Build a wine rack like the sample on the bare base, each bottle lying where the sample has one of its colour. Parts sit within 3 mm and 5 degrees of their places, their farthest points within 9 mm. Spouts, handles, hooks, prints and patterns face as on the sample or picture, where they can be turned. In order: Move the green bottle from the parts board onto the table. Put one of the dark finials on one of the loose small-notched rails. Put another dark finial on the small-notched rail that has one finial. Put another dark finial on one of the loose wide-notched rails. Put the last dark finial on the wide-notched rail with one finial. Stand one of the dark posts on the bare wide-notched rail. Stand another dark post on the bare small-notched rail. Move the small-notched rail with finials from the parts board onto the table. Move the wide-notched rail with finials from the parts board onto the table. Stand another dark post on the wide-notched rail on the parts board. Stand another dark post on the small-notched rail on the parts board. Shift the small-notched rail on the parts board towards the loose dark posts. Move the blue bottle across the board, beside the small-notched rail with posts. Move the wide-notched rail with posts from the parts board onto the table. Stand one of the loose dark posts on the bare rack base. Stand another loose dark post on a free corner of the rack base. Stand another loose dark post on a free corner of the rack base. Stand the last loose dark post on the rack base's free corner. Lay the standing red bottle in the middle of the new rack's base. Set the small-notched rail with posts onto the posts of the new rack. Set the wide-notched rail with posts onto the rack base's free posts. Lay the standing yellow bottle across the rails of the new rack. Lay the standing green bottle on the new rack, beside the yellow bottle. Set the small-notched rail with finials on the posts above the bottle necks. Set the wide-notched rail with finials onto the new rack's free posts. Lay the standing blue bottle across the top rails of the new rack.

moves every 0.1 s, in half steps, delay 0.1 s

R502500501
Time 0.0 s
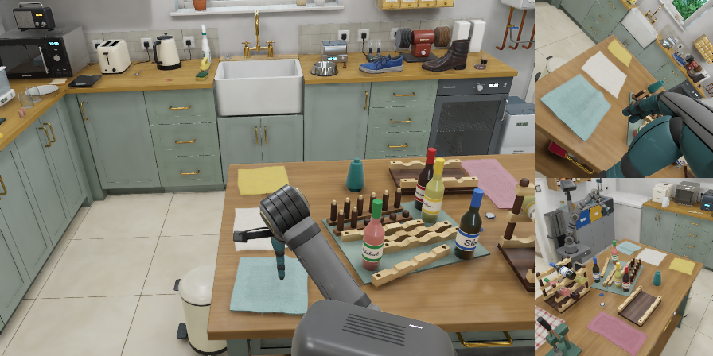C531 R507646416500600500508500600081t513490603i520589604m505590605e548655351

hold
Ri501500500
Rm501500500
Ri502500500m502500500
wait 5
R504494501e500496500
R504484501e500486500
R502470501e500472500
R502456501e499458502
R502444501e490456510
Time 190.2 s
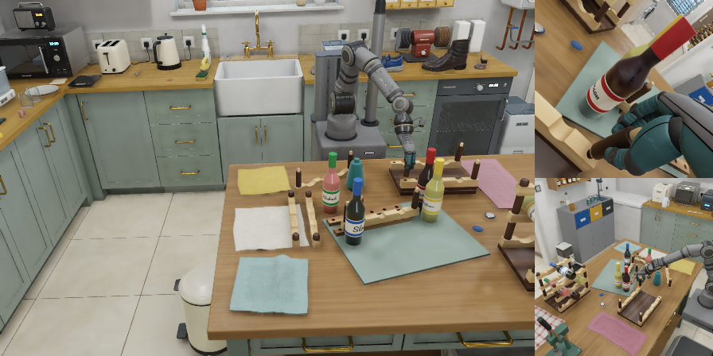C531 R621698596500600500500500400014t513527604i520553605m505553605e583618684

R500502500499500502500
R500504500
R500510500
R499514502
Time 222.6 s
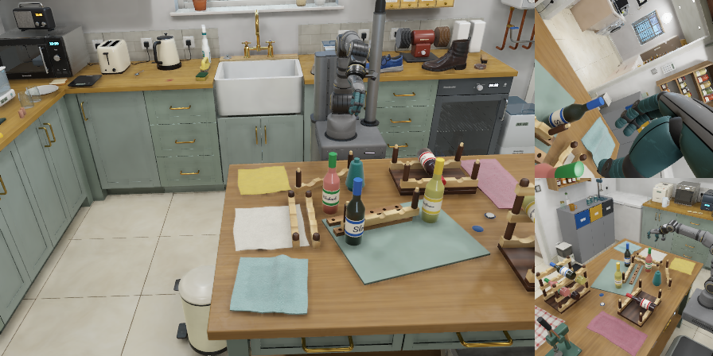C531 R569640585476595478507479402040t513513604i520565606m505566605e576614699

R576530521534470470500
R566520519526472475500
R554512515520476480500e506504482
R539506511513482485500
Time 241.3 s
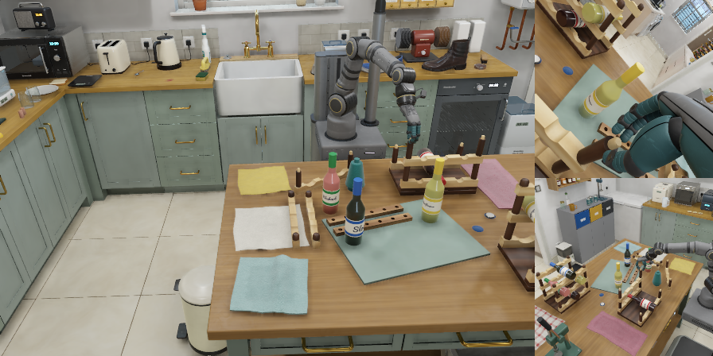C531 R621670596500600500509500400016t513525605i520553606m505554605e588616694

Rt500504500i500494500m500494500
Rt500504500
Rt500502499i500497499m500499499
Rt500509497i499494498m500496498
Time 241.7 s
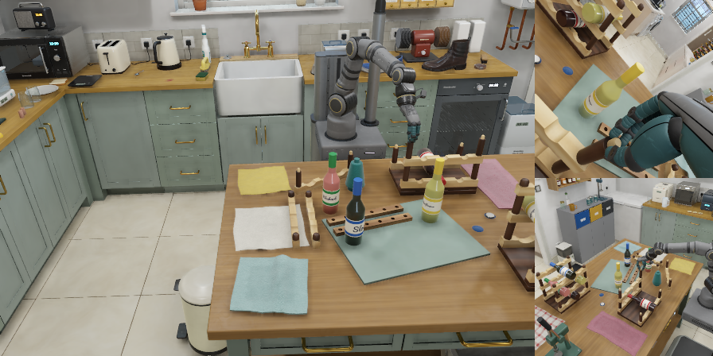C531 R621670595500600500509500400007t513528605i520548606m505548605e588616694

Rt501511497i499493498m500496498
Rt501508498i499495498
R497500500t501509497i499494497
R499504502t501510496i498493497m499496498
R501506506t501511496
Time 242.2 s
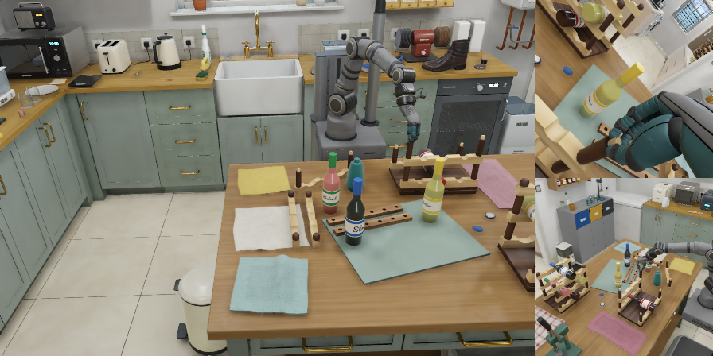C531 R621670596500600500509500400004t513530604i521547605m506547604e588616694

R501514506i498492497
R500520503t502514495i498490497m500495498
R500528500503500500500t502516494i498489496m500494497
R498534499t503518493m500494497
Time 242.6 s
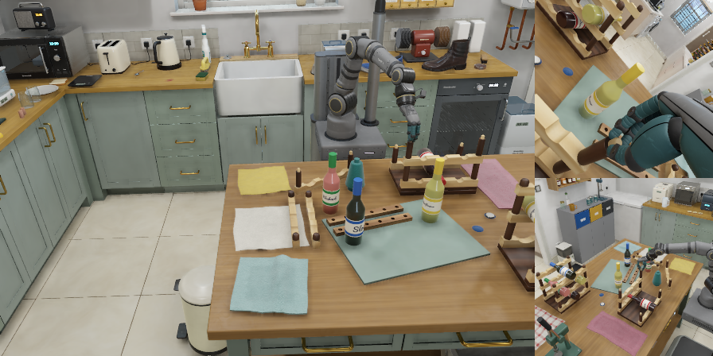C531 R621670596500600498509498400003t513530604i520547605m505546604e588615695

R498534499t502517493i497490496
hold
Rt502516494
Rt502517494i497489496
hold
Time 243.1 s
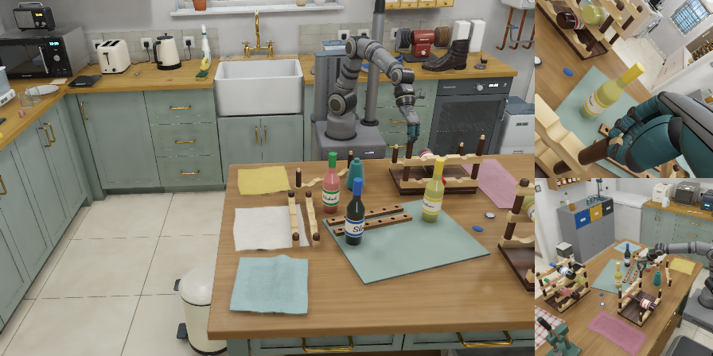C531 R621671596501600498509498400003t513531603i521547606m505546603e588616695

R500530500t502514495i498491497m500495498
R500518500t500505499i499497499m500498500
R500506500t500499500i500501500m500501500
R501504498t500498500i500502500
R498500499t500498500i500503500m500503500
R498482499t500498500i500504500m500503500
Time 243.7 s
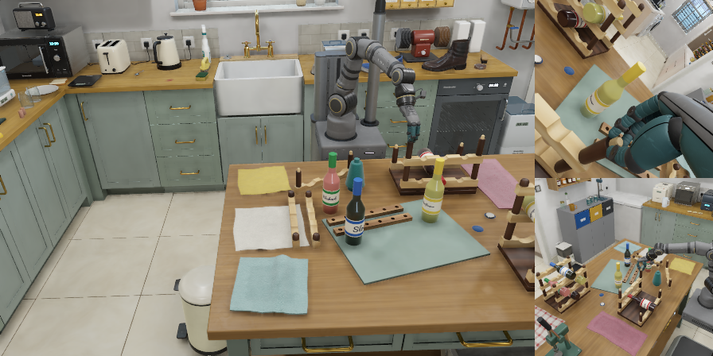C531 R621671596500600500509500400006t512529604i521548605m505547603e588616695

R495460496t500494500i501509500m500507501
R483444483500502500500t500493500i499510500m500509501
R468442469500504500500i499507500
R460456460500506500500t500497501i499502500m500504501
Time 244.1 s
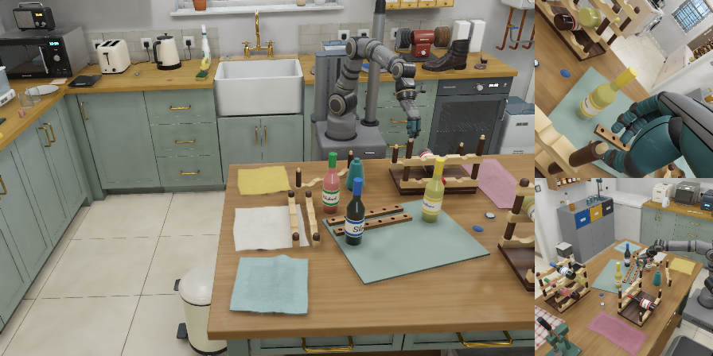C531 R620664595500600500508500400021t512523604i521557605m505555604e588616695

R460472463
R472488474500504500500m500501501
hold
hold
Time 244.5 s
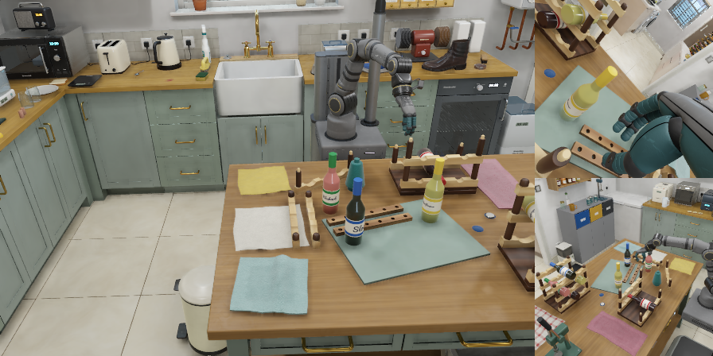C531 R614659589500600500505500400025t512521605i520558605m505558605e589617690

hold
hold
B499506500
B497516500
B495528500
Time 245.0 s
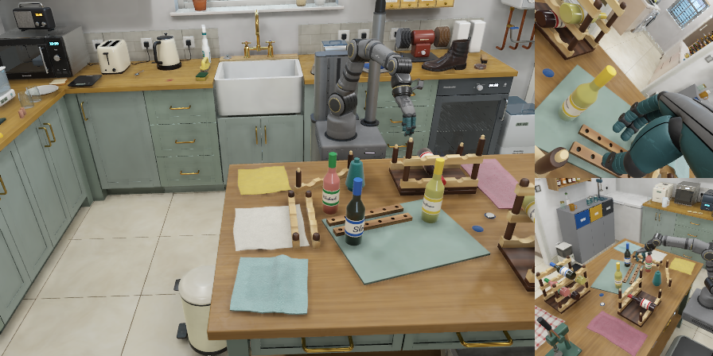C531 R615659589500600500505500400025t512521605i520558605m505558605e592617691

B493538500
B491547500
B489554501
B488559501
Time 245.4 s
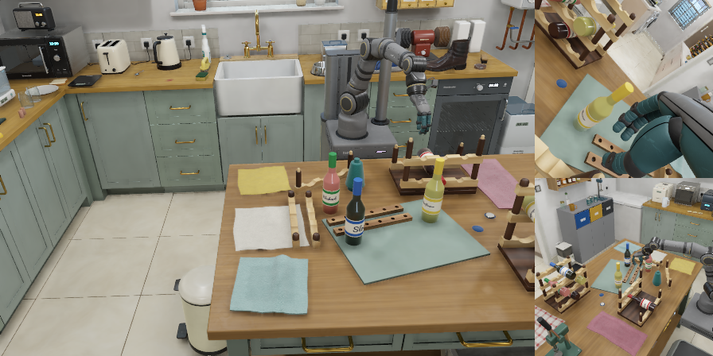C531 R630659592500600500505500400025t512521605i520558605m505558605e605617694

B488563500
B488565500
B488564501
B488560501
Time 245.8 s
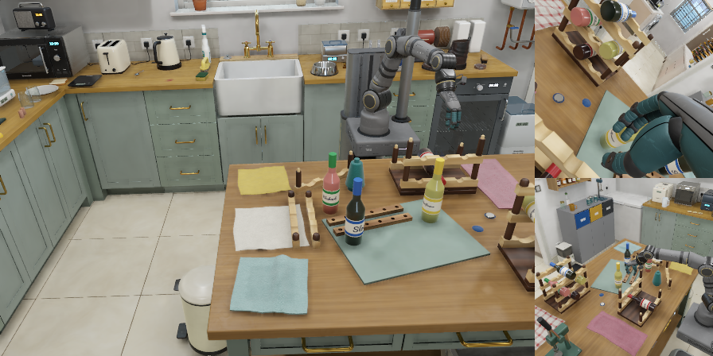C531 R657659598500600500505500400025t512521605i520558605m505558605e632617699

B489555500
B491549500
B493541500
B494531500
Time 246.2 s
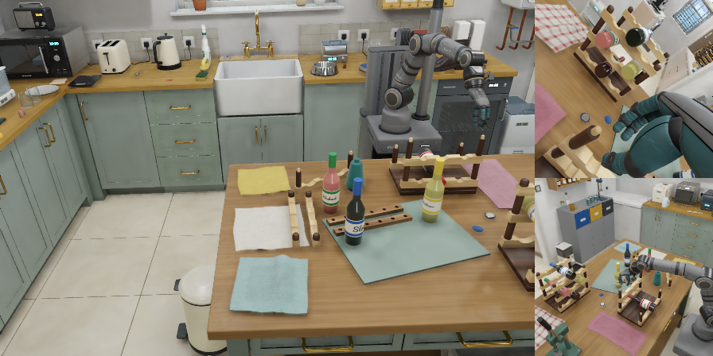C531 R684659604500600500506500400025t512521605i520558605m505558605e660617705

B496520500
B498509500
hold
hold
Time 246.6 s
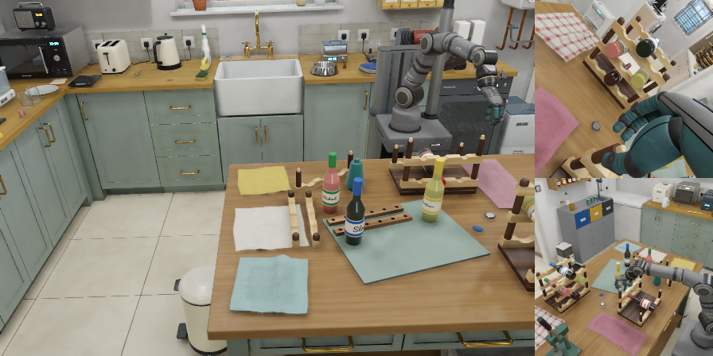C531 R691659605500600500506500400025t512521605i520558605m505558605e666617707

hold
hold
hold
hold
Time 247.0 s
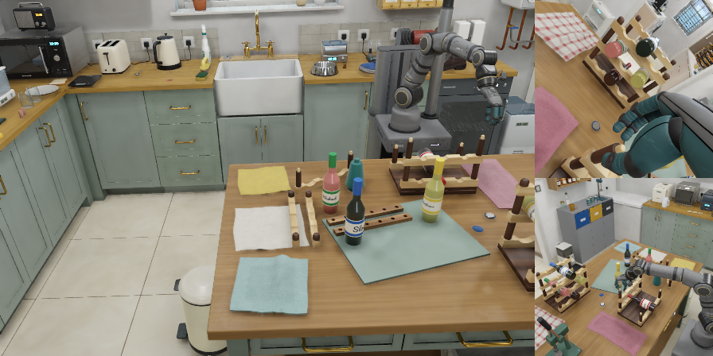C531 R691659605500600500506500400025t512521605i520558605m505558605e666617707

R480504483500498500500
R465508467500496500500
R453512456500494500500
R455510457498494499500
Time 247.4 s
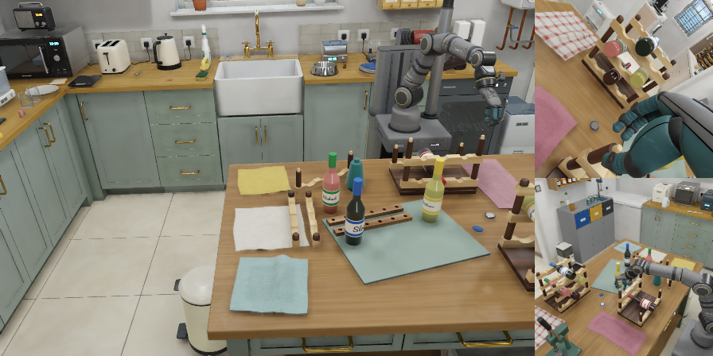C531 R689660603500600500507500400025t512521605i520558605m505558605e666618705

R470506470
R483502485
hold
hold
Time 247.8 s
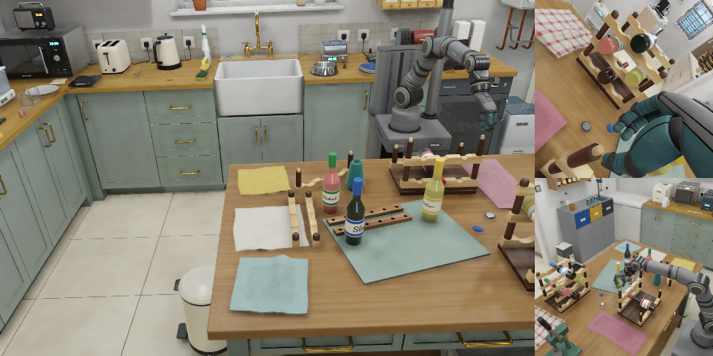C531 R683661597500600500509500400025t512521605i520558605m505558605e666619700

hold
hold
hold
R500500500
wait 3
R500518500
R500534500
R500546500
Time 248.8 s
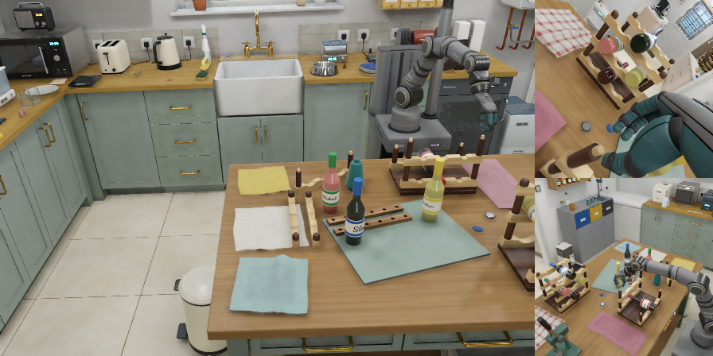C531 R683663597500600500509500400025t512521605i520558605m505558605e666619701

R497544500502500501500
R497532500
hold
hold
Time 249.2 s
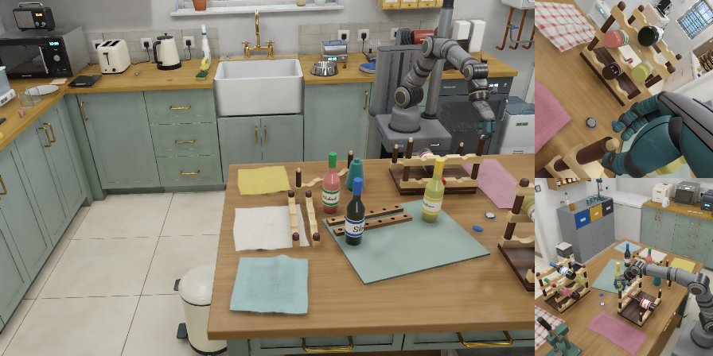C531 R683670597500600500509500400025t512521605i520558605m505558605e666619700

Rt501504500i500497500m500497500
Rt501506500i500495500m500495500
Rt500506500i500495500m500495500
Rt500505500i500494500m500495500
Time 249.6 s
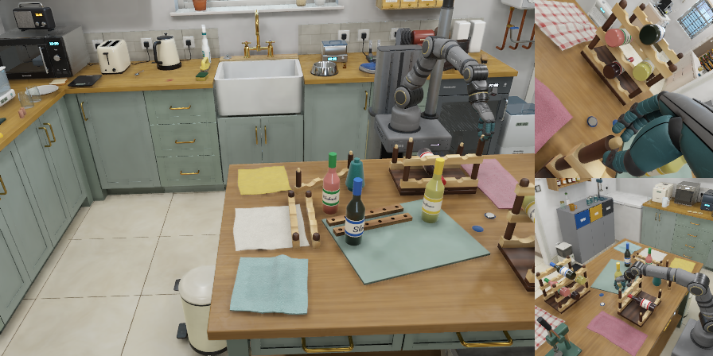C531 R683670597500600500509500400019t513524605i520555605m505556605e666620700

Rt500505500i500494500m500495500
Rt500503500i500497500m500497500
Rt501509497i499496498m500496498
Rt501509497m500496498
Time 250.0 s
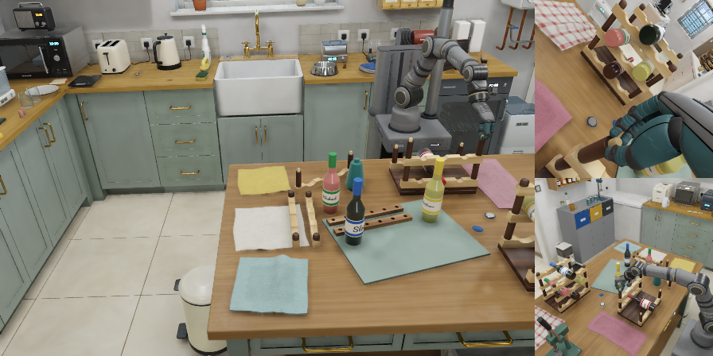C531 R683670597500600500509500400008t513529605i520549605m505551606e666620700

Rt501511496i499495498m500494497
R500504497m500493497
R501508496t501511497i499494499m500492497
R501516496t501512496i499493498
R500522497t501514495m499491496
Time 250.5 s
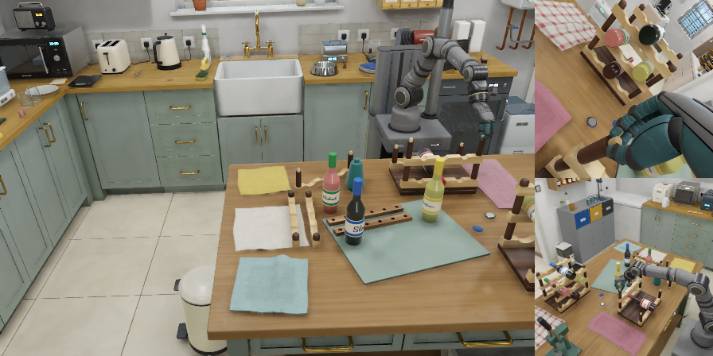C531 R683670597500600500509500400007t513530604i520549605m506551606e666620700

R500530497
R500536500t501516494i498493497m499491496
R500536500t502517494i498492497
Rt502518493i498491497m500490496
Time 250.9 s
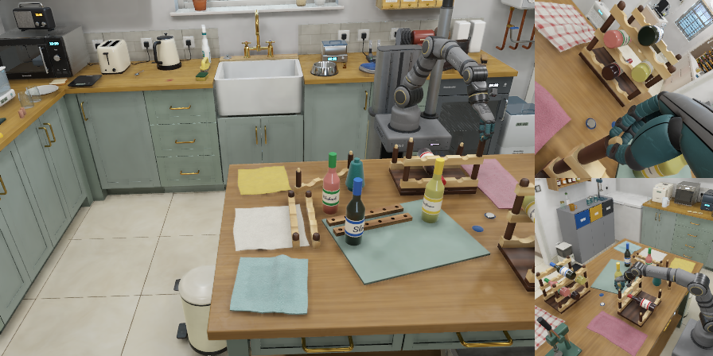C531 R683671597500600498509498400006t513531604i520549605m505551606e666620700

hold
Rt502520492i498490497m500489495
hold
Rt502519492
R501528498t501512495i498494498m500493496
R501520498t500499499i499503499m500501498
R501512498t500490500i500508500m501507499
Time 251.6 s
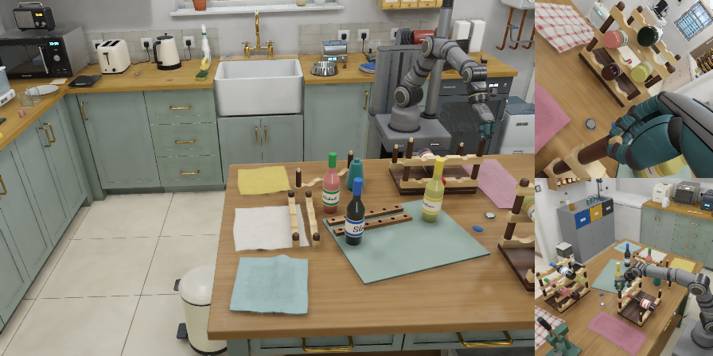C531 R683671597500600498509498400006t513531604i521549605m505551606e666620700

R498504499t500489501i500509501m501507500
R498500499t501488502i500509501m501507501
R497490500m500503500
R499470502t500498500i500501500m500501500
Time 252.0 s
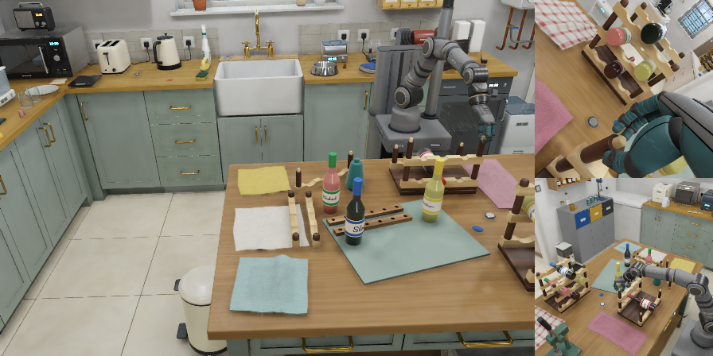C531 R684672597500600500509500400026t513520605i520559605m506559605e666620700

R498454509t500501500i500499500m500499500
R500468540
R502500576i500499500
R503530601
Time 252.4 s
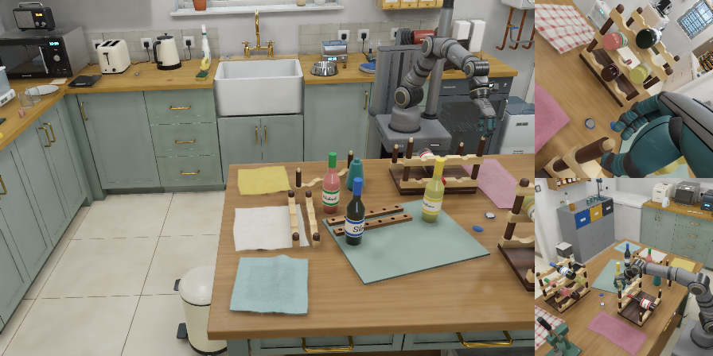C531 R684666600500600500509500400026t513520605i520559605m506558605e664617705

R504548610
R503556611
R504560612
R504560610
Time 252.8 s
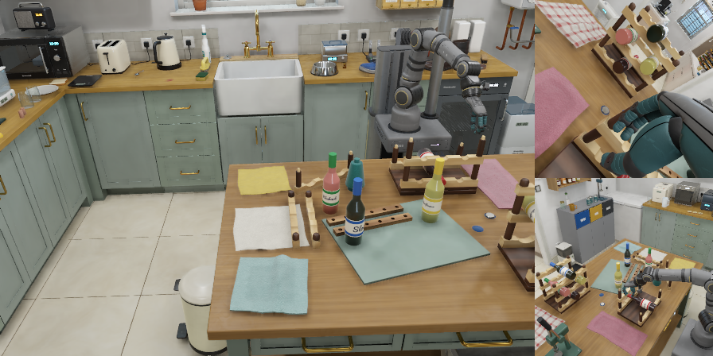C531 R684674619500600500509500400025t513520605i520558605m506558605e654613721

R503560604
R502560576
R501558546
R500542517
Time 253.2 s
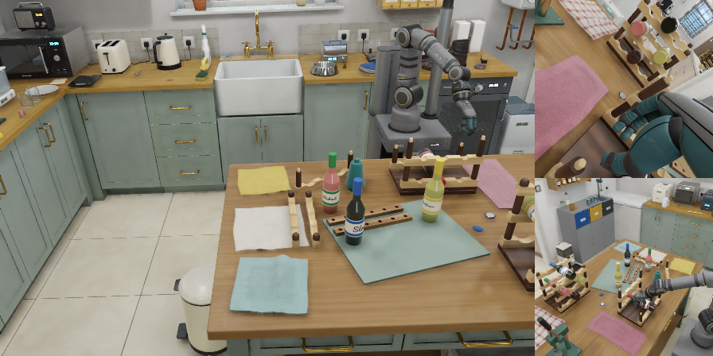C531 R685685636500600500509500400025t513520605i520558605m506558605e647613729

R499522504
hold
hold
hold
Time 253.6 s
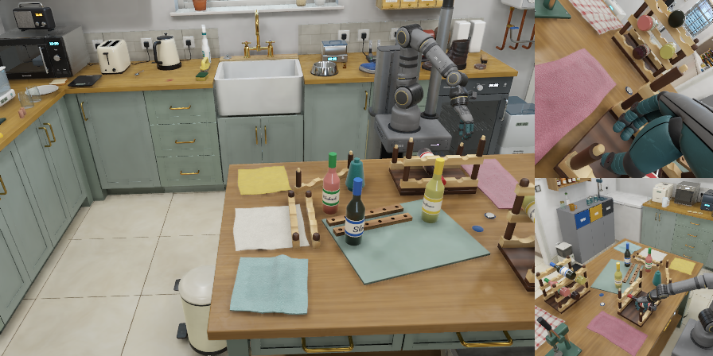C531 R685689637500600500509500400025t513520605i520558605m506558605e648613729

hold
hold
hold
R498500496
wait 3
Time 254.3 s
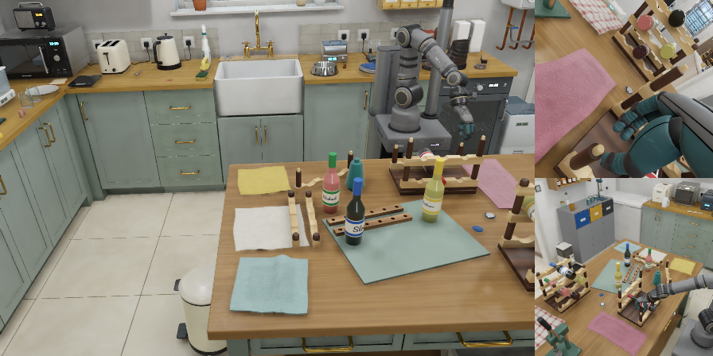C531 R685689637500600500509500400025t513520605i520558605m506558605e648613729

R500516500
R500534500
R500544500
R498544499
R498530499
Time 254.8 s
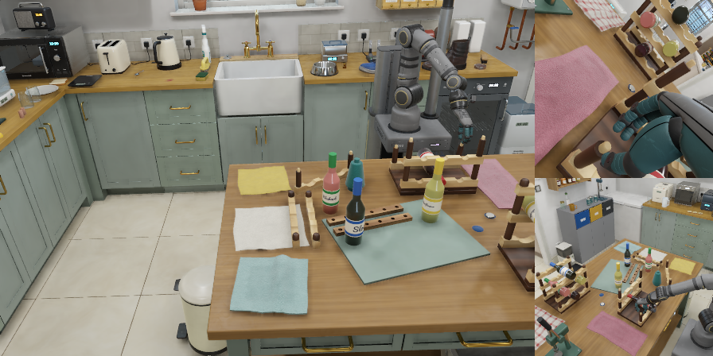C531 R685693637500600500509500400025t513520605i520558605m506558605e649613727

R497516500500500497500
hold
R498500499t500503500i500497500m500498500
Rt500505500i500495500m500495500
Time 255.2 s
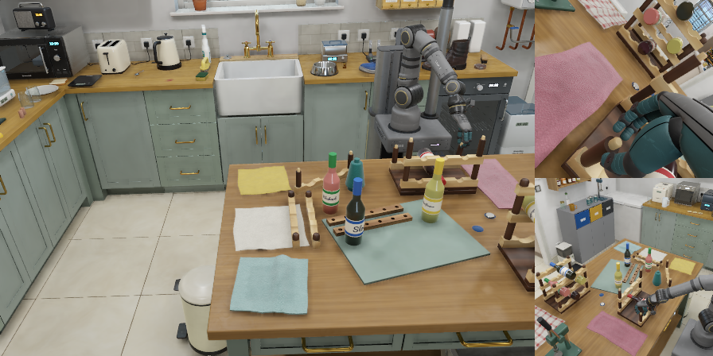C531 R685697637501600500509500400025t513520605i520558605m506558605e651613726

Rt500505500i500495500
Rt500505500i500495500m500495500
Rt499505500i500495500m500495500
Rt499505500i500495500m500495500
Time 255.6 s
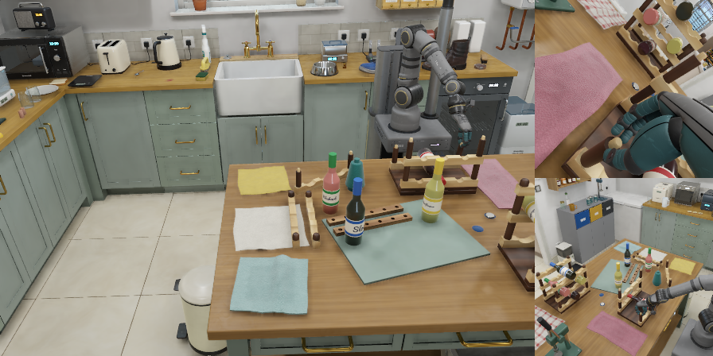C531 R685697637501600500509500400015t513525605i520553605m506553605e651613726

Rt500501500i500499500m500499500
Rt501507497i499497498m499497498
Rt501513495i499495498m499494497
Rt502517493i499494497m499492496
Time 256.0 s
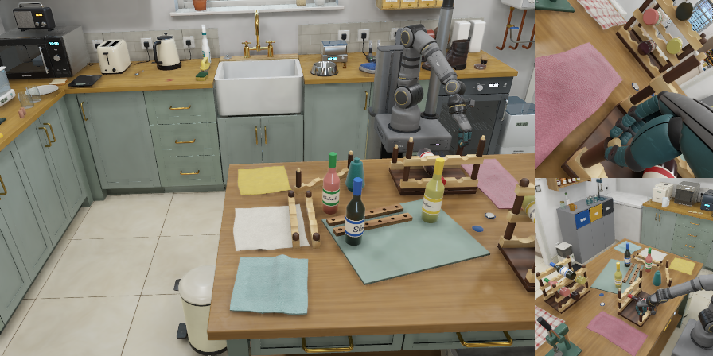C531 R685697637501600500509500400009t513528605i520549605m506551605e651613726

R497500500t502515494
R493500500t501511496i499496499
R489502502
R490508500
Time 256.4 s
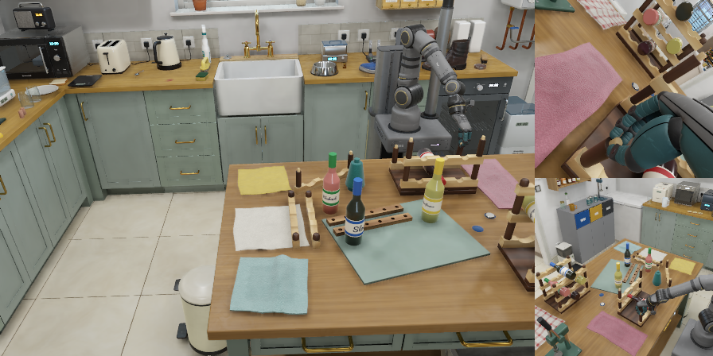C531 R684697637501600500509500400006t513530604i520547604m505552605e650613726

R493516500
R496524499502500501500t502513495i499495498m500490496
R497530500t502515495i499495498
R498530503t502518493i499494498
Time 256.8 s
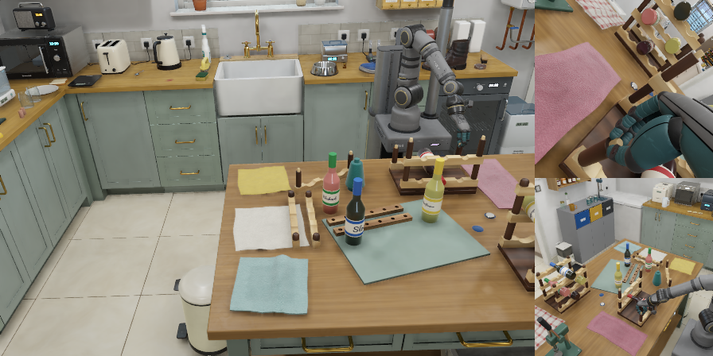C531 R684698637501600499509498400006t512530604i519546604m505551605e651613726

hold
R497530500
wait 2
R497516500t502514495i499496499m500493497
R497506500t501505499i500499500m500498499
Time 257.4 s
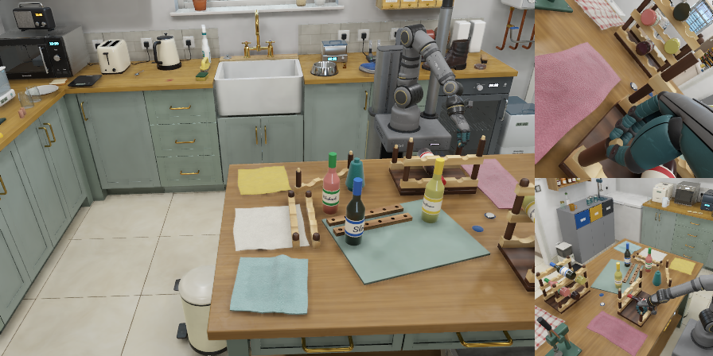C531 R684698637501600498509498400006t513530604i519546603m505551605e651613726

R497504500t500499500i500501500m500501500
R497498500t500499500
R496476499t500498500i500502500m500502500
R490450497t500501500i500501500m500501500
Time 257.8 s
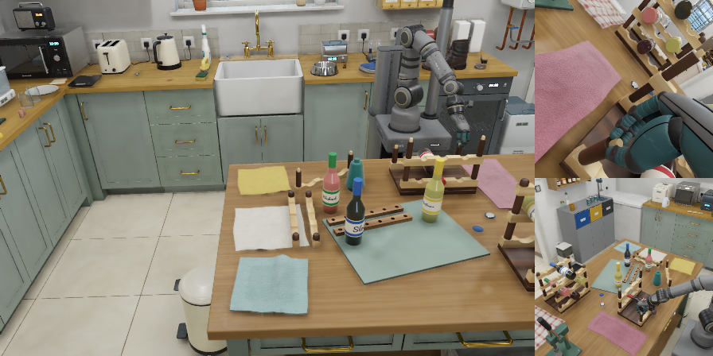C531 R683697637500600500509500400008t512528604i520547603m505552605e650613726

R458440489t500497500i500503500m500503500
R424446479t500491500i500510501m500508500
R392460471500502500500t500489500i500513501m500509500e466504512
R379468466i500511501m500507500e468504504
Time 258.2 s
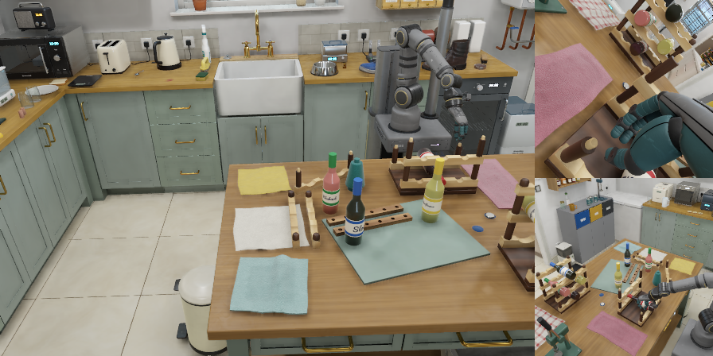C531 R675688635501600500509500400020t512523604i520554604m505557605e645614730

R374474465e472504497
R374476465500502500500
R374476465
R374478465500504503500
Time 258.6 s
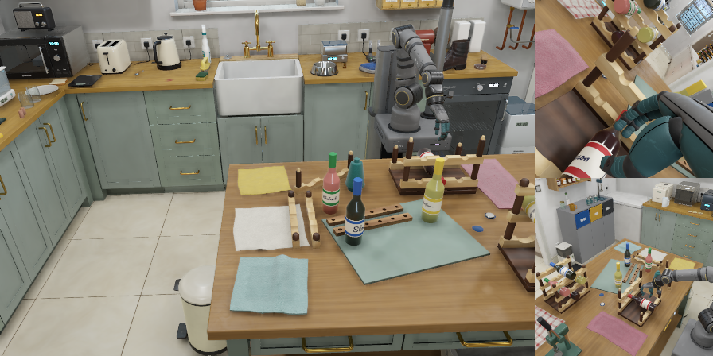C531 R656684630501600500508500400032t512517604i520562605m505562605e641614730

R373478464
R376478466e504500458
R392478471499502502500e494502461
R413482476e480506470
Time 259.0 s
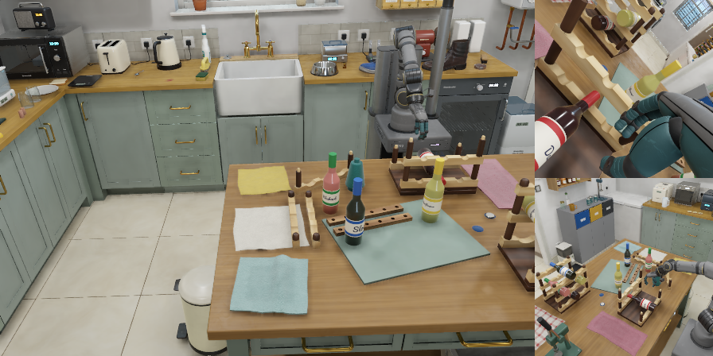C531 R635680623501600501507500400033t512517604i520562605m505562605e641614724

R446492485e481506481
R473498493e489504492
Re497500498
hold
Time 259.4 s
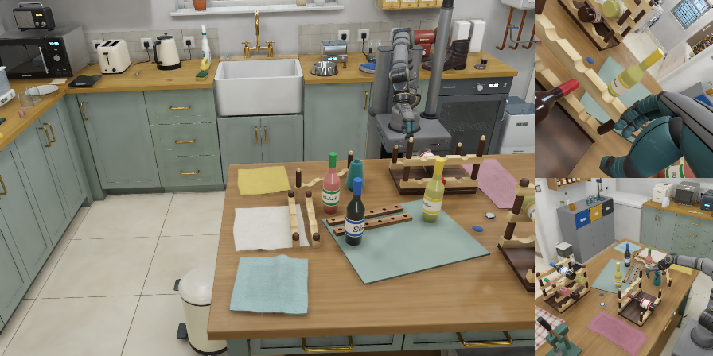C531 R624677620500600500506500400033t512517604i520562605m505562605e638615720

hold
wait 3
R500500500
hold
hold
